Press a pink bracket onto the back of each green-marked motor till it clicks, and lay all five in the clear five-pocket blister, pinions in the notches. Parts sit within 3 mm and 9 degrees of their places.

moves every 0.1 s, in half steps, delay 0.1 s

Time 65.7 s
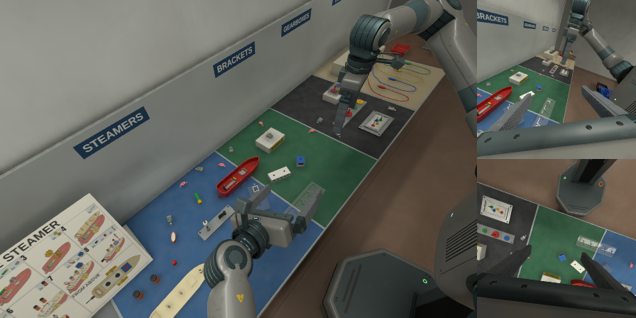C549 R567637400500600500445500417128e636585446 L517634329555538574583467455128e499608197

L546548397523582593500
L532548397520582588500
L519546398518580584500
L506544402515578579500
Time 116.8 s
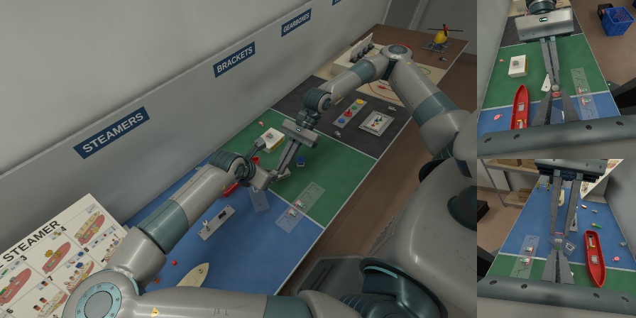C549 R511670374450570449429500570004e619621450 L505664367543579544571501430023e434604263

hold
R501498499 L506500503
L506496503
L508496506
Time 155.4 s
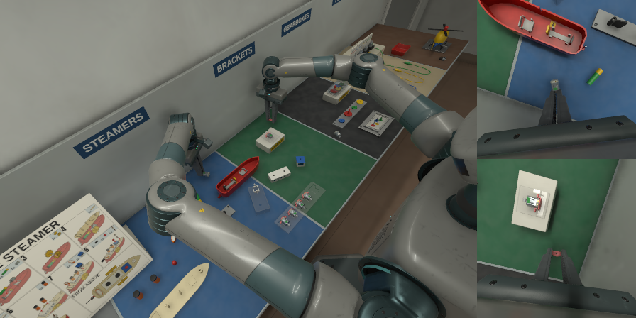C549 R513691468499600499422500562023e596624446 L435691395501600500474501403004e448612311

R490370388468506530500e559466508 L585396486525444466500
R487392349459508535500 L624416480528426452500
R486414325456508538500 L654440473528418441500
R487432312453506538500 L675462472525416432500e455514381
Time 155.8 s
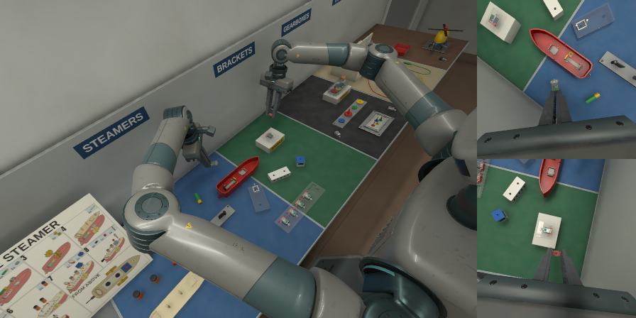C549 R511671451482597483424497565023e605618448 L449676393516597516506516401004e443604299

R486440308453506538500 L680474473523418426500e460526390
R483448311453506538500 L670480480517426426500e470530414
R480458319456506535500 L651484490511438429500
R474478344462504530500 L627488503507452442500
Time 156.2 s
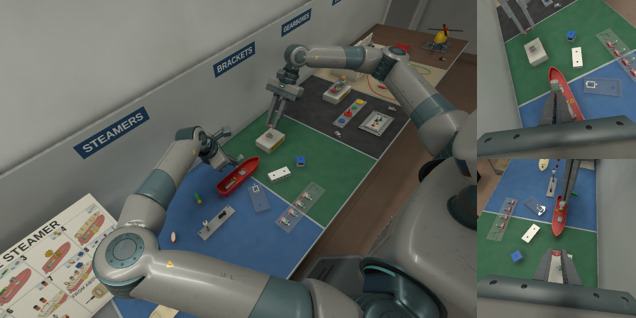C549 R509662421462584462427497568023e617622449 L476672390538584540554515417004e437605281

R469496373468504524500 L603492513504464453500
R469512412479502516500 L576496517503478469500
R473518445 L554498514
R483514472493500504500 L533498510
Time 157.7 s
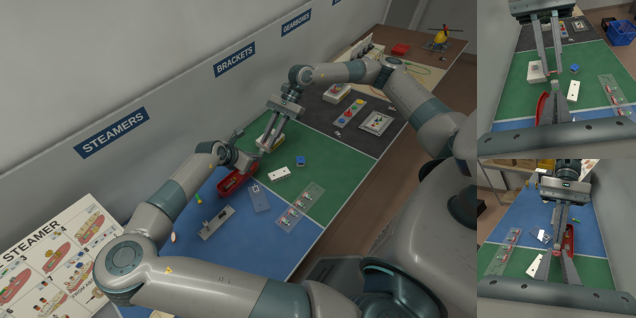C549 R502663400450570449429500570023e618631450 L495671393549571551572500430004e435609279

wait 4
R496504493
R494508489
R491512486501498499500
R493512487
R493508490
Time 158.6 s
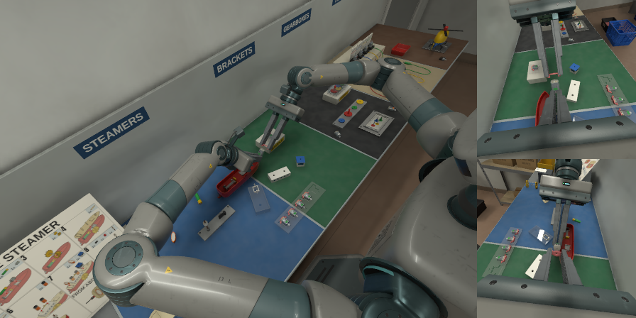C549 R502664399451571449428500570023e617632450 L495671393549571551572500430004e435609279

R496504493500500500500
R496498493
R496496493
R494494492
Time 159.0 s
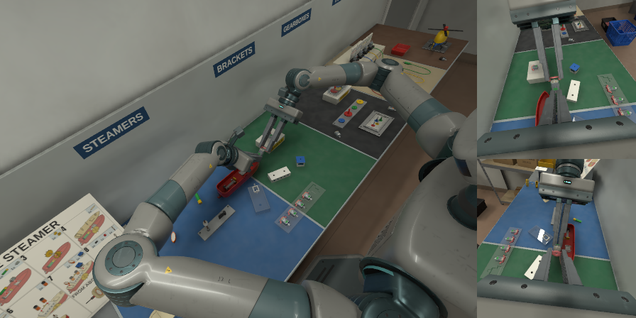C549 R500666398451571449428500569023e616632449 L495671393549571551572500430004e435609279

R494496492
R494496492e492492500
R496496493e494494500
R496494493
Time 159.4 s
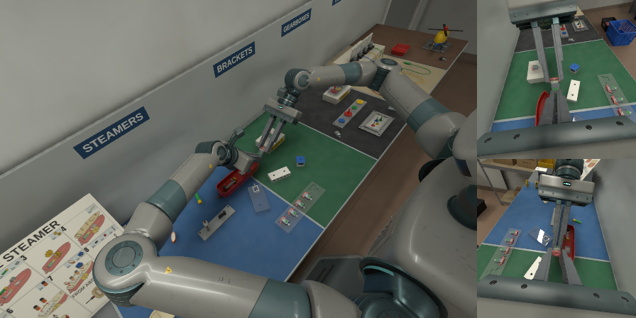C549 R500665397451571449428500569023e615632449 L495671393549571550572500430004e435609279

R496494493
hold
R497496494
R499498496
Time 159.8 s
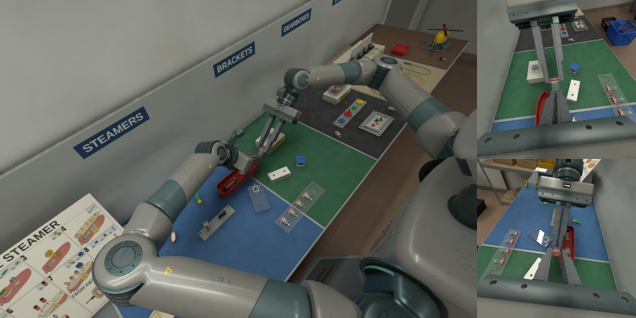C549 R499664397451571449428500569023e614630449 L495671393549571550572500430004e435609279

R501502496
R503504497
R501506496 L504496501
R497510494 L507492504
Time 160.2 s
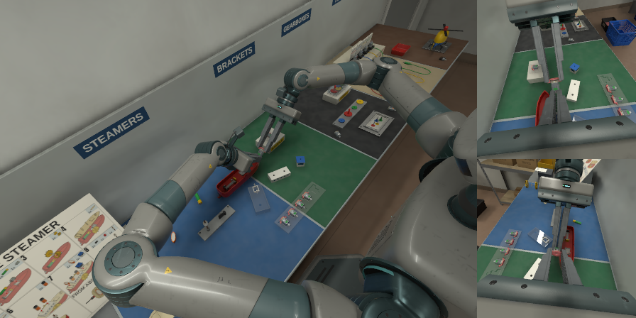C549 R499664397451571449428500569023e614631449 L495671392549571550572500430004e435609279

R492514489 L510486507
R489518483 L514480511503500497500
R486522480 L518472516
R484526476 L521468518
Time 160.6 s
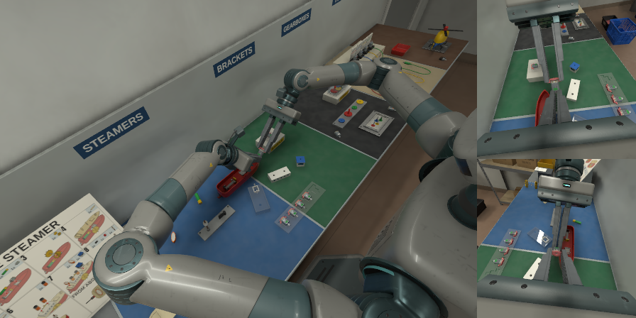C549 R499665397451571449428500570023e614631449 L495672392548573549572499431004e436608280

R483528475 L524464521
R482530473 L527464521
R484528473 L527466521
R489520477 L521474516
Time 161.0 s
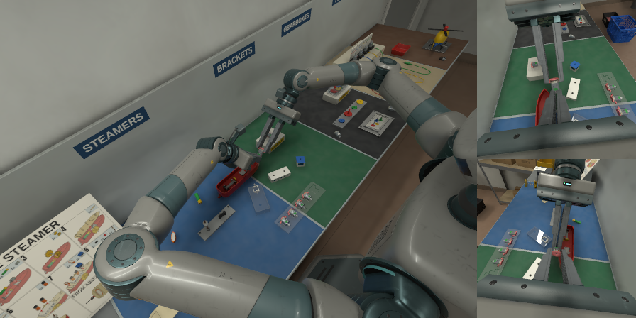C549 R498665397451571450428500570023e613631449 L495671393546575547572499431004e436606281

R494510483 L516482510
R499504487 L510490504
R500498492 L504496499
R501498493 L503498497
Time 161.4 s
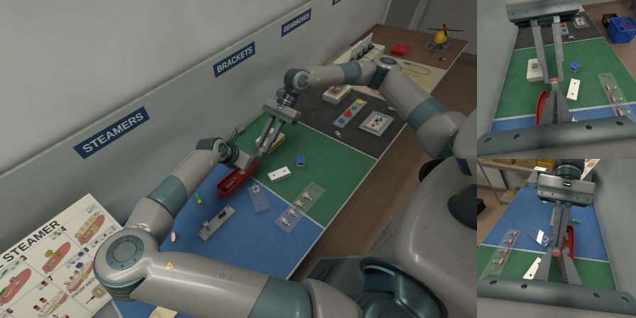C549 R499665397451571450428500570023e614631449 L495671393548573549572499431004e436607280

hold
hold
hold
hold
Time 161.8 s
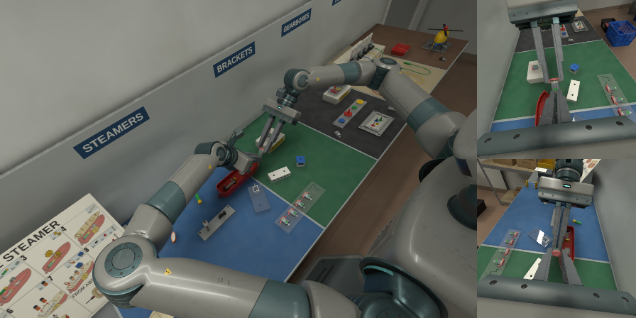C549 R499665396451571449428500570023e614631449 L495671392549571551572500430004e435610278

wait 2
R501500499496500501500
R503502500492500503500
R503504500
hold
R500502497
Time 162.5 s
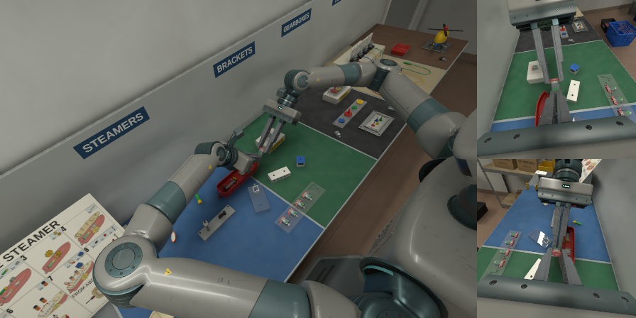C549 R499665397450569447428502569023e615633449 L495671393549571551572500430004e435610279

R499500496
R497498494
R497496494
R497496494
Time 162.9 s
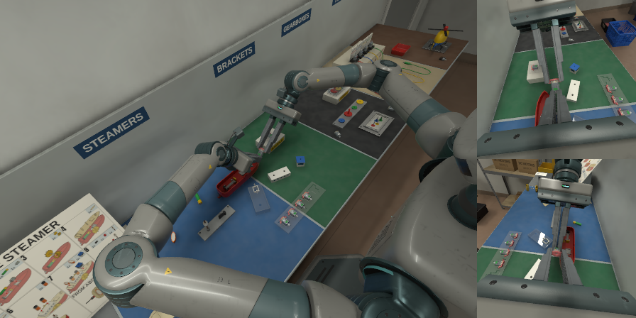C549 R499665397450568447428502570023e615633449 L495671392549571551572500430004e435610279

R499496493
R500498494
R501502496
hold
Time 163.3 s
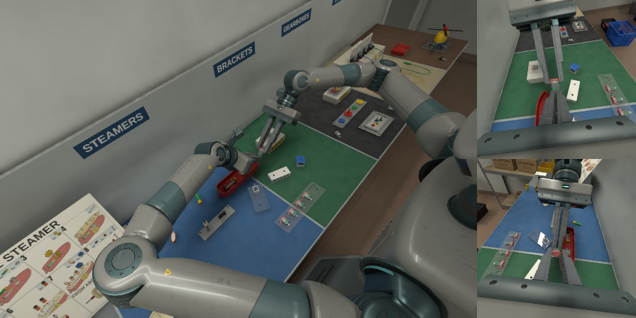C549 R499665396450569447428502570023e614633449 L495671392549571551572500430004e435610278

R500506497
R496508493 L506492503
R492512489 L510486507
R489516483 L514480511
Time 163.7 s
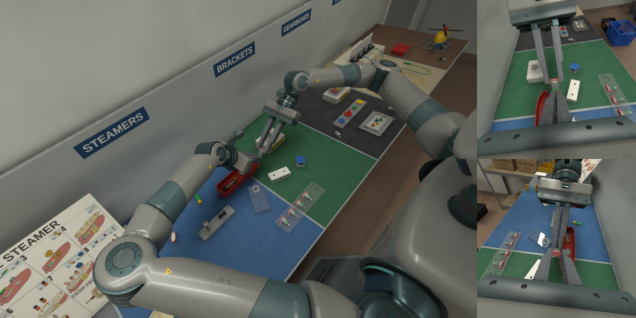C549 R498665396450568447428502570023e614633449 L495672392549571550572499431004e435610279

R486522480 L518474516
R484526476 L521470518
R482530473 L525466523
L528464523508500494500
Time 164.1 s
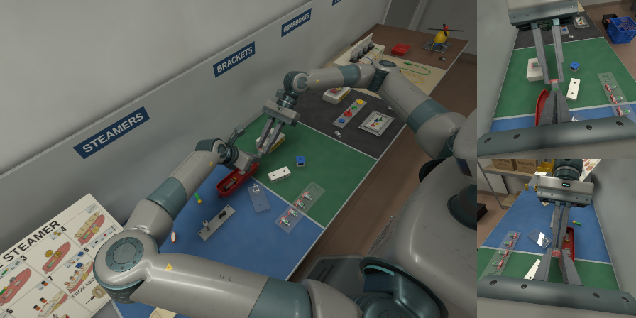C549 R498666396450568447428502570023e614634449 L494672392547574548572499431004e436608280

R483530472 L528462523
R482530470
R483528472
R487522476 L523472517
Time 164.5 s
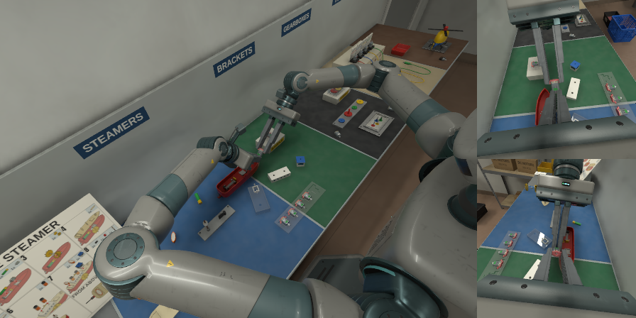C549 R498666397450568447428502570023e614634449 L494672392546575547573498432004e436606281

R494512483 L516482510e496520496
R499504487 L510492504
R501498493 L504498499
R503496494 L503500497
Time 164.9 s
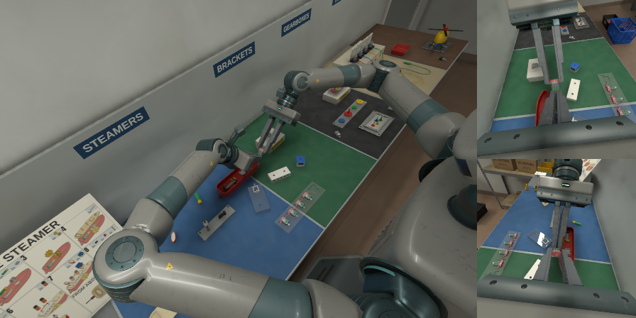C549 R498665396450568447428502570023e614634449 L495671393548573549572499431004e436607280

hold
hold
hold
R500496497499500501513
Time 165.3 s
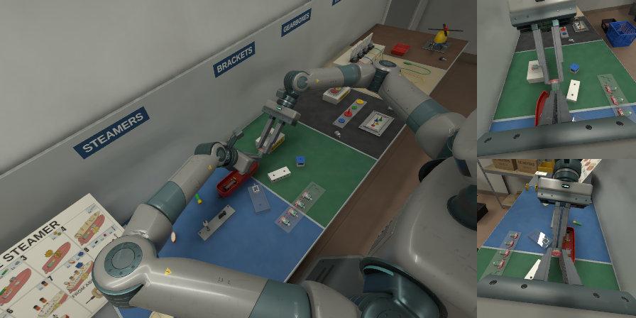C549 R498665396450569447428502570023e614634449 L495672392549570551572499431004e435609278

hold
R500498497
L500498497
hold
hold
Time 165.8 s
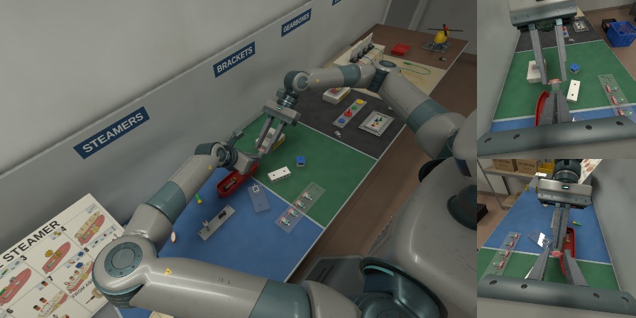C549 R498665396450568446428502570036e614634449 L495672392549570551572499431004e435609278

R510492507e510490501
R517486514e513488501
R517484514 Le497524503
Le493548499
Le492566500
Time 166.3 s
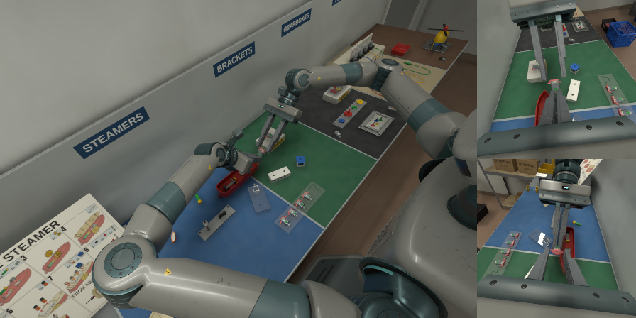C549 R500664398450568446428502570036e616632450 L495672392549571551572500431004e435610278

Le493570501
Le494574503
Re497502500 Le496576504
R504496501503500497500 L506498497e497568506
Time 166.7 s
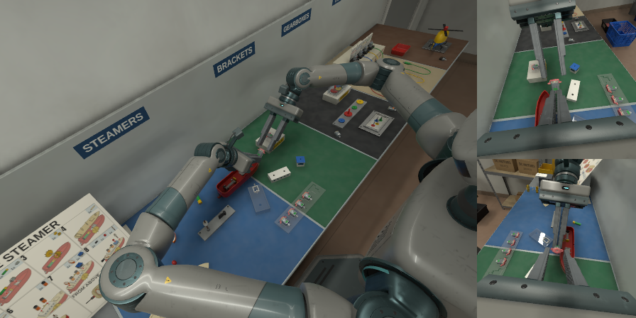C549 R500664398450568446428502570036e617632450 L495672392549571551572499431004e434619278

R516492513511500489500 L513500493494494500500e500540508
R527484527525500477500 L527502487486488497500
R542474542542500460500 L549502479470474496500
R554468551557500449500 L571504469458460494500
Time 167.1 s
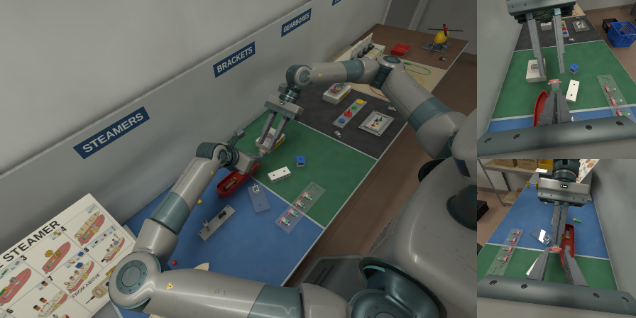C549 R502663400453573450428502570036e616629450 L496672392548572550574497433004e434627278

R554464554561500445500 L586504459448448496500
R552462552559500446500 L595506453443440497500
R545464545551500452500 L599506452442432499500e545396593
R538468538542502460500 L600506450443428500500e560396605
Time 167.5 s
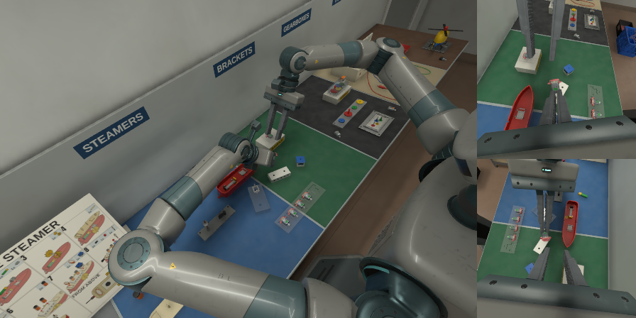C549 R510658408477594475428501570036e606611447 L509673386539582541588481456004e437615287

R533472530535500467500 L603506450446424503500e572396612
R524478521525500477500 L606504448448420507500e588396619
R517482514518500484500 L607506446449414511500e606398626
R511488508510500490500 L609512445452410514500e627402630
